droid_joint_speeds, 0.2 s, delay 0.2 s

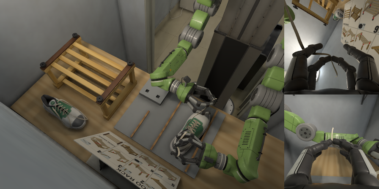R joints 0 -30 63 63 129 -110 35, 426 52 267, -1 100 6, 99 0 12, 0, tips 18 -3 143, 18 8 143, -18 31 147, -18 -38 147. L joints 7 20 26 45 122 -101 -120, 646 20 237, 23 -97 1, 86 20 -47, 53, tips 18 38 147, 18 -31 147, -18 -6 143, -18 6 143. Torso joints 753. Base. Camera 878 60 1024, -38 -31 -87, -57 82 -4

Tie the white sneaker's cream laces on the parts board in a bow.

[0.06, 0.23, -0.33, -0.04, 0.10, -0.12, -1.16, 1.00, 0.000, 0.000, 0.000, 0.000, 0.000, 0.000, 0.000, 0.000, 0.000, 0.000, 0.000, 0.000, 0.03, -0.08, 0.08, -0.12, 0.24, -0.37, 0.94, 0.58, 0.000, 0.000, 0.000, 0.000, 0.000, 0.000, 0.000, 0.000, 0.000, 0.000, 0.000, 0.000, 0.000, 0.000, 0.000, 0.00]
